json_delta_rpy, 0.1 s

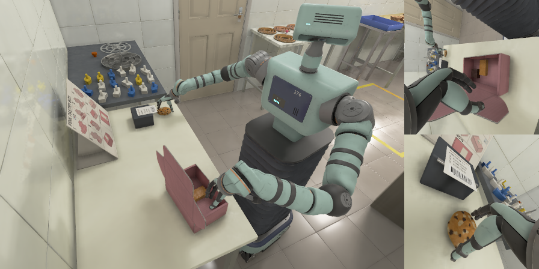R 330 -644 28, 3 -4 -100, 65 -76 5, 81, tips 13 -8 104, 18 87 105, 4 87 105. L 556 135 224, 47 0 -88, 47 85 24, 32, tips 13 -17 104, 18 -62 105, 4 -62 105. Base. Camera 830 433 871, -44 -60 -67, -83 56 5

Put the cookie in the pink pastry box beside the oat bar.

{"right": {"position": {"x": -0.6, "y": -0.4, "z": -0.7}, "rotation": {"roll": 0.0, "pitch": 0.0, "yaw": 3.9}, "thumb": {"thumb_x": 0.0, "thumb_y": -1.6, "thumb_z": -0.7}, "index": {"index_x": 0.1, "index_y": 1.9, "index_z": -1.0}, "middle": {"middle_x": 0.0, "middle_y": 1.3, "middle_z": -0.4}}, "left": {"grip": 0.40}}
